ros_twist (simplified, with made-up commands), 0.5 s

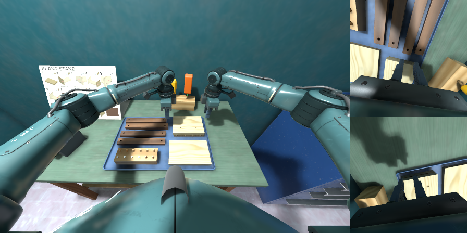R 559 -168 90, 0 1 -100, -100 -1 0, 25. L 542 39 102, 0 0 -100, 100 4 0, 25. Base. Head 0 45. Camera 111 0 518, 71 0 -71, 0 -100 0

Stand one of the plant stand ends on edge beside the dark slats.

right_twist: {linear: {x: 0.004, y: -0.001, z: -0.004}, angular: {x: 0.00, y: 0.01, z: 0.00}}
right_gripper: {position: 0.025}
left_twist: {linear: {x: 0.022, y: -0.031, z: -0.024}, angular: {x: 0.01, y: 0.03, z: -0.04}}
left_gripper: {position: 0.025}
cmd_vel: {linear: {x: 0.000, y: 0.000}, angular: {z: 0.000}}
head: {pan: 0.00, tilt: 0.00}
